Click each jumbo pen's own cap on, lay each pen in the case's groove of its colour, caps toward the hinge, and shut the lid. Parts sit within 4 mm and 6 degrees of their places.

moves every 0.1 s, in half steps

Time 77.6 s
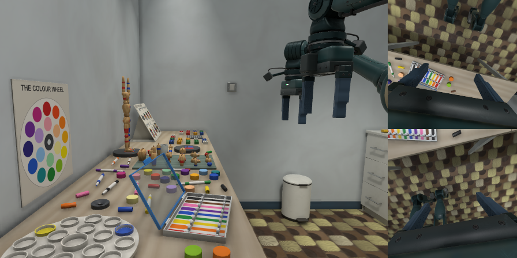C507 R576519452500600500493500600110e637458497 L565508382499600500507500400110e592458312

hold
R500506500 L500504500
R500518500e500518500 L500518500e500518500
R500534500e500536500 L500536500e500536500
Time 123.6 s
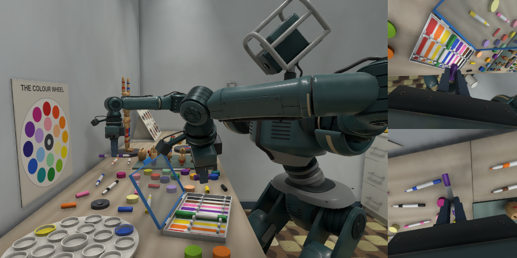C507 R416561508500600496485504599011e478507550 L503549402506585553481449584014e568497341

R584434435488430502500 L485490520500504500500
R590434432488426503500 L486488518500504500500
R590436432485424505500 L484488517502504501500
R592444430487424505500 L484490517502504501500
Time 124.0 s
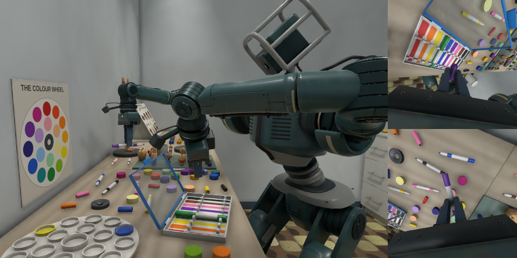C507 R434547493501599487436511576011e483505556 L500547406508584553484448584014e563497343

R593456429486424507500 L483490519
R597474426485420511500e505494504 L483490519502504501500
R600488423484418513500e502494501 L483490519
R601496419483416515500e496496494 L484490517502504501500
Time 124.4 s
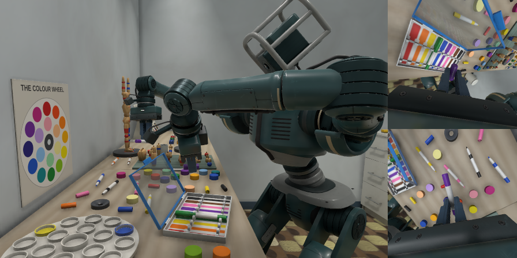C507 R455542477502597478404508527011e484503557 L496545410509584554486448584014e559496346

R601500419482416516500e492494488 L486488518
R603502420481416518500 L486490518500504500500
R603502420482418523500 L489492517
R601502419481418525500 L493498512
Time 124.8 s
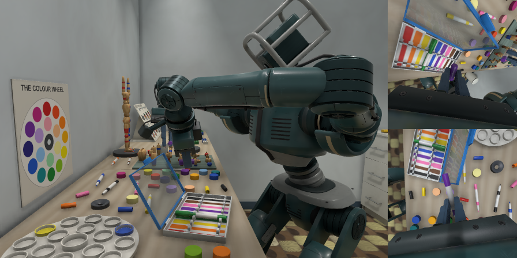C507 R476542460504595468406492467011e481502553 L493543413510584554488447584014e555495349

R604500418480418526500 L498502510502502501500
R604500418482420527500e467482438 L503506508
R601500419481420529500e467478423 L506508507
R601500421480422533500e469478413 L507508505
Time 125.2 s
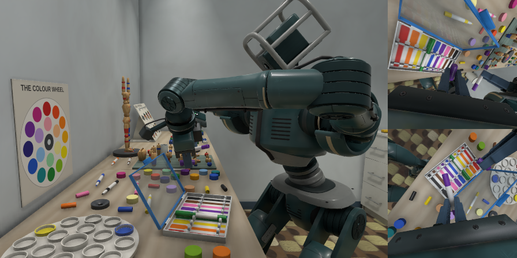C507 R498542443505591458444468423011e475499540 L494544415510583554489447584014e554496349

R601502419479422535500e470480401 L507508505
R596502421481426535500e475480390 L507508505
R588504424482432533500e485480387 L507508505
R564512436485448526500 L506508507
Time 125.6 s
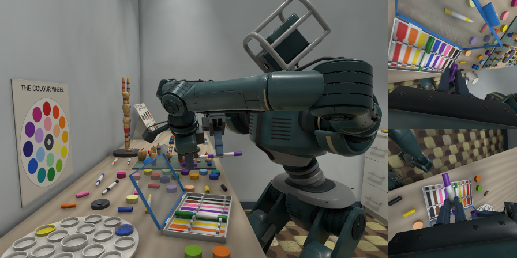C507 R518543427507586450499450414011e470494518 L495546416510583554489447584014e555496349

R537520448490466518500 L506508507
R510520465494484508500 L505506504
R497516481 L504504502
R494508493
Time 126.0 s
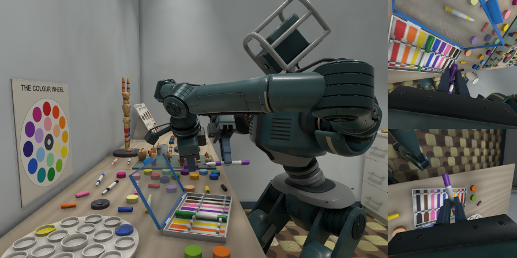C507 R520546421507585447512447416011e469495508 L496547417510583554489447584014e555497348

hold
hold
hold
R496500498 L502500512500500496500
R494500498 L503500519500502494500
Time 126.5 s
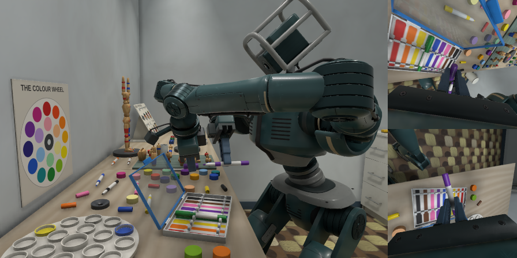C507 R520547421507585447511447416011e469496508 L496547417510583554489447584014e554497349

R492500499 L506500516
R489500500 L508500506501500498500
R487500499 L512500503
R486500498 L514500502
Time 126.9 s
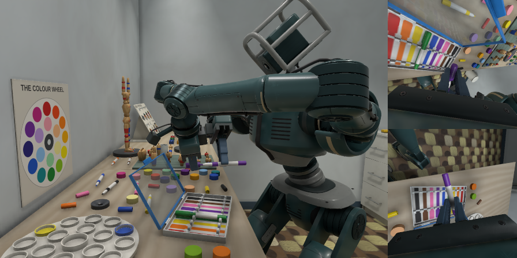C507 R517547420507585447511447416011e468496509 L498547420513583554488447584014e554497349

R484500497 L517500501
R484500497 L517500501
R484500497 L516500503
R486500498 L514500504
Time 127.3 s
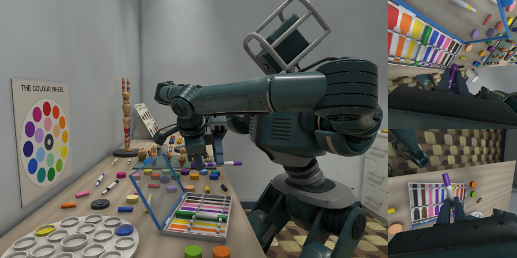C507 R514547420507585448511447416011e468497511 L502547420513583554488447584014e556496348

R486500496 L514500502
R482500497 L518500503
R476500496 L524500506
R469500496 L529500508
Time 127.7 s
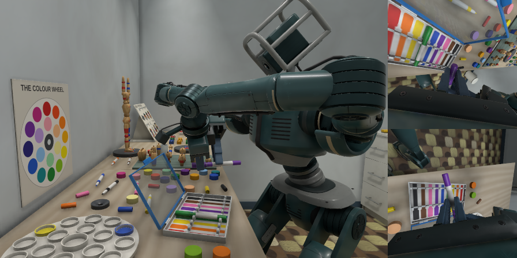C507 R514547420510585448512447416011e468498512 L502547420509583554488447584014e558496347

hold
hold
hold
R478502495 L518502508
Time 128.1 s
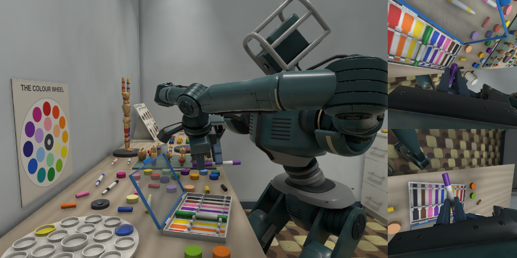C507 R514547420511585448512447416011e468499512 L502546420508584554488447584014e559496346

R484502497 L513502505e490494509
R490502498 L507502505e490494509
R496500498 L503502503500504494512e491500507
hold
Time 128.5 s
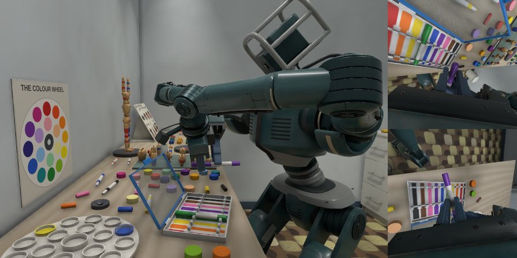C507 R513547420507585447511447416011e468498512 L502547420512583554488447584024e557495347

hold
hold
hold
hold
R501504503 L499488493
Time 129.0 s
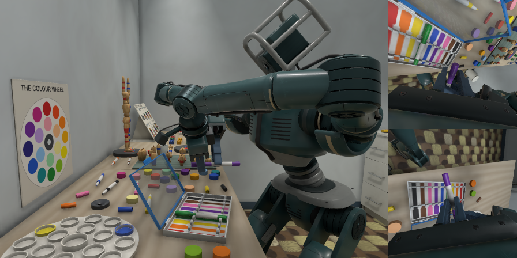C507 R513547420507585447511447416011e468498511 L503547420513583554488447584026e557495348

R502508505 L497478486500500500505
R503510508 L508466475
R503510508 L525464472500500500506
R502508505 L556470471
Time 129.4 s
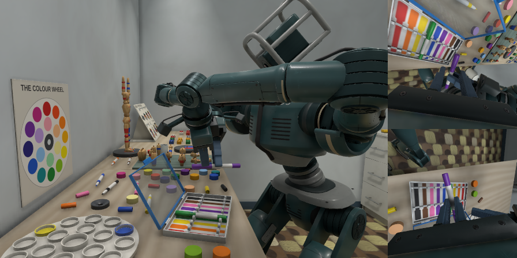C507 R514549421507585447511447416011e468499512 L506540415513583554488447584034e561493346

R499506502 L583484474
R497508501507502499500 L599502477
R494518500514506497500 L600520479
R486540498529516497500e503488451 L585536484
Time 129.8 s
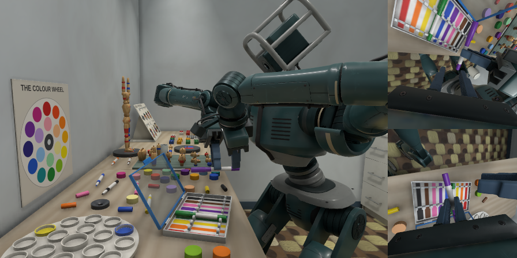C507 R513552421507588454508453412011e468499511 L526541410513583554488447584034e578494337

R477562497545526497500 L563544490
R472576495555532497500 L539536495
R471582496559534499500 L519524497
R478564500547528502500 L507512499
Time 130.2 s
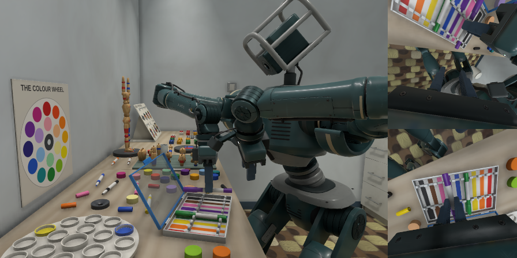C507 R507568420502600491485491402011e470499492 L533548409513583554488447584034e586498334

R486542498531518504500
R492520499514508504500
hold
R500500500500500500500
hold
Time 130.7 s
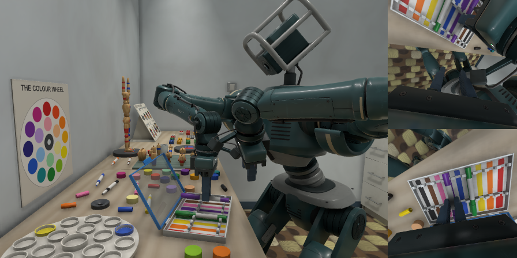C507 R506572420500600500479500402011e472501485 L534548409513583554488447584034e586498334

R500500500
R499506502
R499510502
R500518500
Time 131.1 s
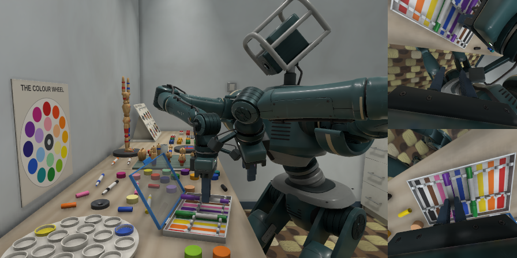C507 R506573420500600500480500402011e471501485 L534548409513583554488447584034e586498334

R498522499500498500500
R498524499
R500520500e499506497
R500516500e502500496
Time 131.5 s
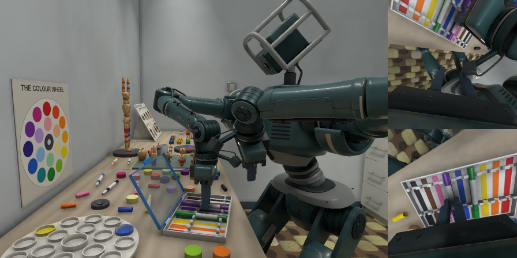C507 R505578420500600500481500402011e471504484 L533548409513583554488447584034e586498334

R500512500500500500510
R500506500500500500505
hold
hold
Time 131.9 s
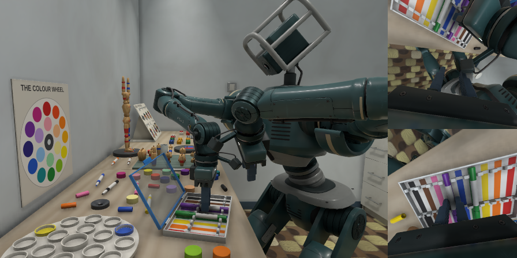C507 R505579420500600500481500402016e471504484 L534548409513583554488447584034e586499334

hold
hold
R500494500 L491496492496496498500
R500484500 L479490483493492495506
R497466501500502500500 L462484471491486492500e483476508
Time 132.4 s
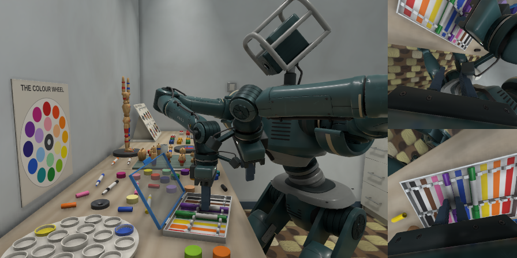C507 R505578420500600500481500402016e471503484 L532547408513584553485449585039e585498335

R492448503500504500504 L449480461487478490506
R480426507500512500500 L441474454482474490500
R469410513500520500508 L438474452481472490504
R456400516500526500500 L436476456481472490500
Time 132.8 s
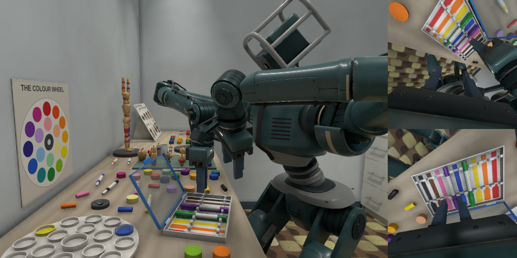C507 R502563422500600500472500404026e471496489 L520542398511588545466460585049e580492338

R448396521500532500506e505448550 L432480460481470490500
R441398523500536500500e508450549 L427486473479466489500
R435402525502540501500e509456545 L421492486476462490500
R425426529502546501500 L417496495477460493500
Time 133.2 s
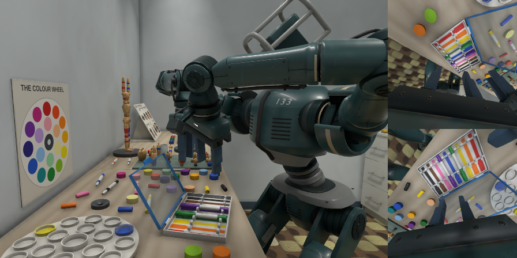C507 R491544426500600500452500412032e472486500 L507539392509593536446475580049e569485344

R414450533500554500500 L416500499477460493500
R399476540500562500500 L416502504477458493500
R390492545500568500503 L418502509478458495500
R388504544502570501500e498506536 L422500521479460498500
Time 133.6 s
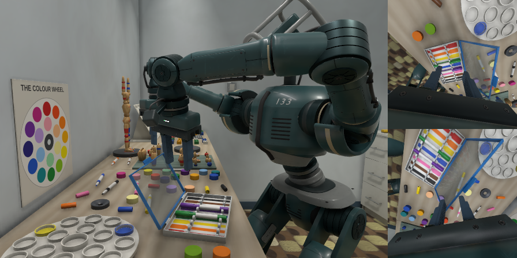C507 R469534435500600500417500445035e472486510 L487539393506598521420492560049e554481356

R393514542502566501500e499506528 L426500532480464500500
R412538534500554500500 L431500545482466501500
R430564527499544502500 L433500550482466501500
R453586519499530502500 L437500552484468502500
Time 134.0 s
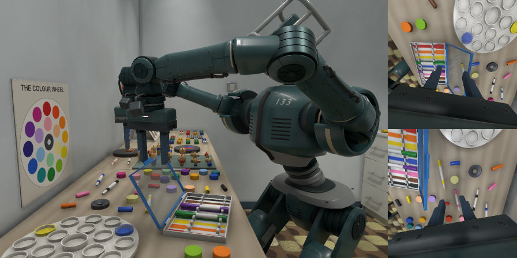C507 R449542443501600500401501484035e471490515 L472539401502600508407499537049e541480372

R469594513500520500500 L443500548486470503500
R482580507500512500500e491530501 L458502537490478502500
R488554503500508500500 L472502525495486502500
R495526502 L486500512497492501500
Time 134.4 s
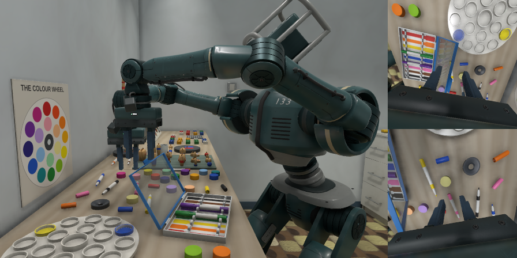C507 R444558445501600500400501495035e469496515 L462539409500600501402500521049e533482386

hold
hold
hold
hold
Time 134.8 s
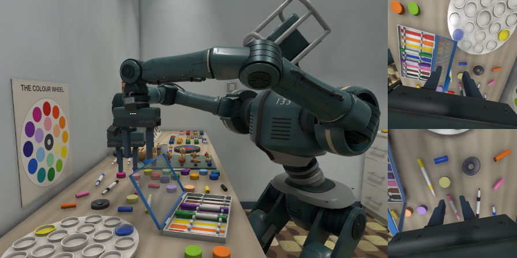C507 R444559445501600500400501495035e469497515 L461539410500600500402500519049e533482387

L502508501500502500500
L504520502
R500500500500498500500 L504534502500502500500
L504544502e500506496
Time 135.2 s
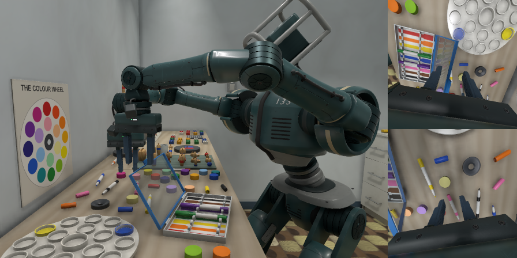C507 R444559445501600500400501494035e469497516 L462544410500600500402500521049e533483386

R499500502500498500500 L507544499e501504492
L513534499499502502489
R501498503499498502500 L531514494500500504500
L549496488502500510489
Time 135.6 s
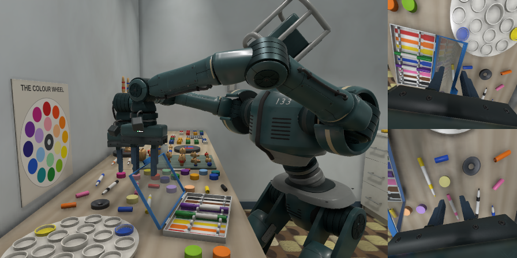C507 R444559445500600500400500493035e469497516 L465550410499600500402499521038e535482382

R501498503502498501500 L564482482505500515500
R502500501502496501500 L575482482505500519500
L579488481506500526500
R499500502500498500500 L581498484508500534500
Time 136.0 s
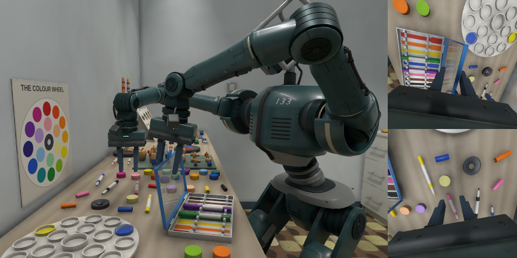C507 R444559446500600500400500491035e469497516 L480546406483598503404483521033e551471367

R499500502 L579510483509500536500
R499500502500498500500 L575518486507500535500
L560518491507500529500e572494459
R500500500500498500500 L541514496505502519500e547514461
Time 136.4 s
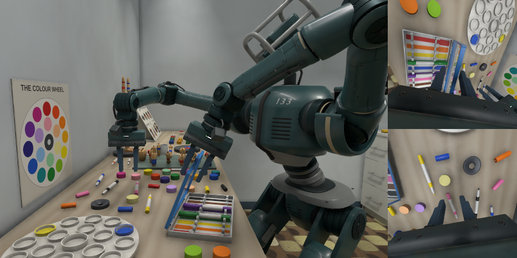C507 R444559446500600500400500490035e469497516 L496549403456589509412455519033e570466356

R500500500 L520510498502502510500e524516475
L507504499501500503500
hold
hold
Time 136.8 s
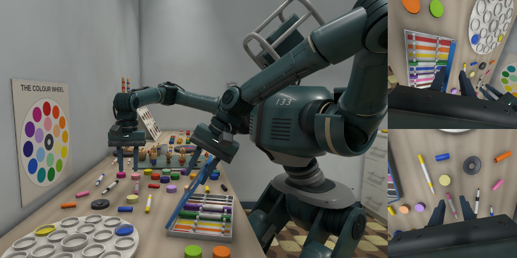C507 R444559446500600500401500490035e469497517 L498550402454588510414453518033e574468353

R518508488
R538516472
R563526455e498498469
R576532443e498498458
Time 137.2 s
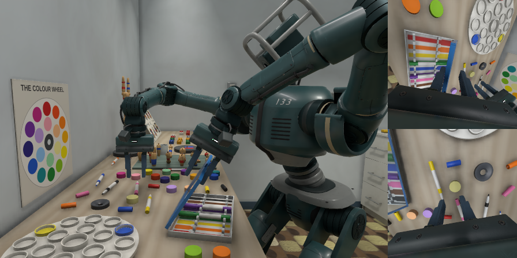C507 R454563439500600501401500489035e468497513 L498550402454588510414453519033e574468353

R569528451
R550520465
R525510482
hold
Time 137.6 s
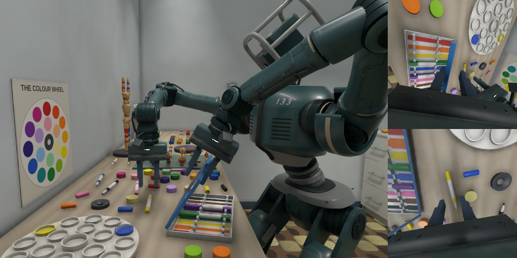C507 R462567433499600501401500490035e468498506 L498550402454588510414453519033e573467353

hold
R500500500
R500502500
R500510500
R500522500
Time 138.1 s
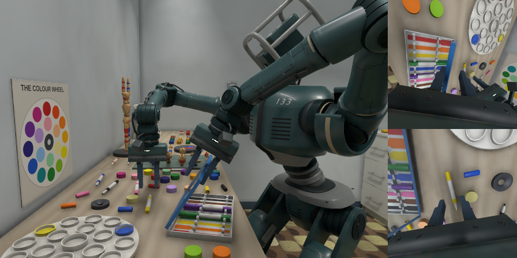C507 R462568433500600500401500490035e468498506 L498550402454588510414453519033e573467353

R498538499
R499550497498500499500
R499548497
R500540500e498516495
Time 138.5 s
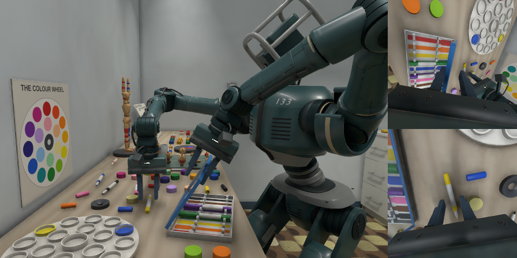C507 R462578432500600500401500490035e467503505 L498550402454588510414453519033e573467353

R500528500e499506491
R500516500
R500506500
hold
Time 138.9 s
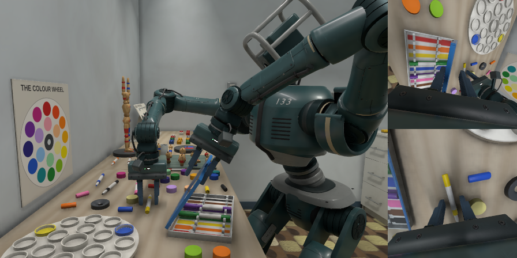C507 R462581432500600500401500489035e467504504 L498550402454588510414453519033e574467353

R500500500
R500500500500500500465
hold
hold
hold
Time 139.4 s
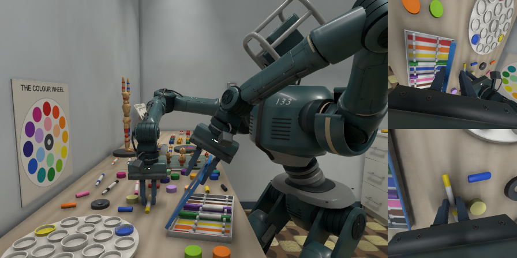C507 R462581432500600500401500490018e467504504 L498550402454588510414453519033e573467353

hold
hold
hold
hold
R500486500
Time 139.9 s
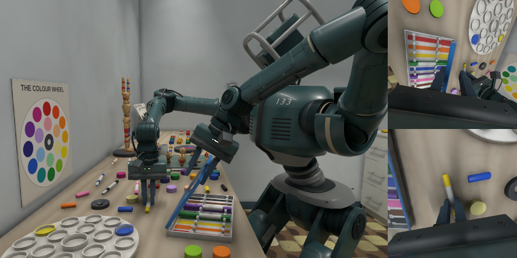C507 R462581433500600500401500490011e467504504 L498550402454588510414453519033e573467353

R500470500
R504444500498494499500
R511424500496488498500
R520404498494474500500
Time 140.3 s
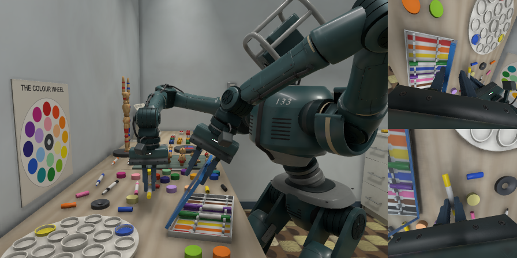C507 R464568432501600498401500483011e468500507 L498550402454588510414453519033e573467353

R535394495487458499500e511454526
R544394493483446499500
R551400493480440500500
R557424494480432502500
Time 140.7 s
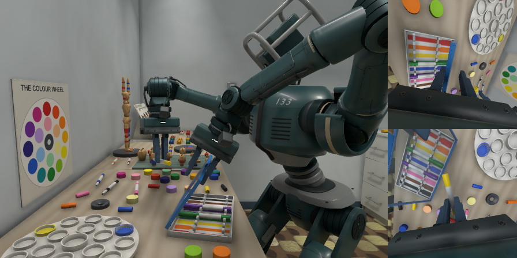C507 R474546431503599486416495446011e470492513 L498550402454588510414453519033e573468353

R562450492476428505500
R565474490472424510500e502506527
R567492491470422514500e500512526
R567500489471422518500
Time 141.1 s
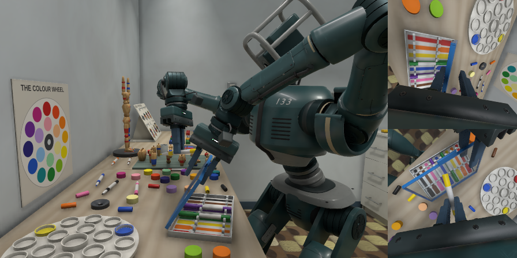C507 R486541429507596471453478415011e470493519 L498550402454588510414453519033e574468353

R567504489470422520500
R565516490469428522500
R560528493471436522500e496530516
R546534493477452519500e497526507
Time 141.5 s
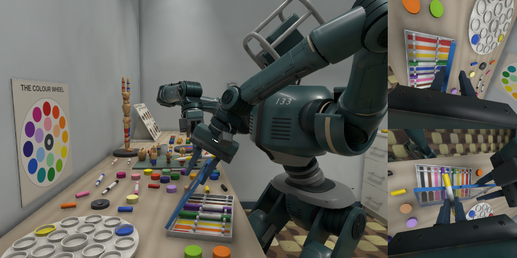C507 R501545427511588454511453412011e469499522 L498550402454588510414453519033e573467353

R529532497486468512500e498520506 L497500501
R513520499493484506500 L493498501499500497500
L486494503497500492500
L467488506495500481500
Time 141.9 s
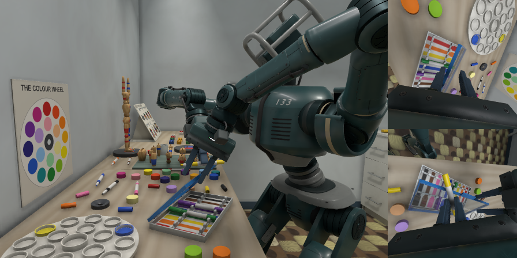C507 R504548427513586451522450416011e469502523 L496550403457590509412456519033e572468354

L448484511495500472500
L432484517492500466500
L427490519491500464500
L422498519493500465500
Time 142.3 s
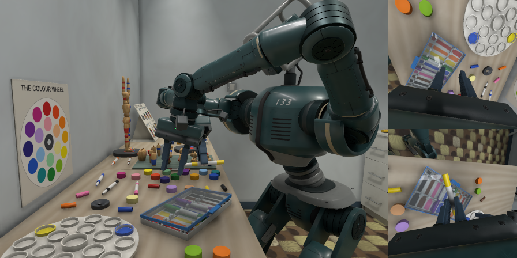C507 R504548427513587452522450416011e469502523 L483547406479598504404479521033e554471364

L425506518495500472508
L433512515495500481500
L441516512495500485512
L449518509498500490500
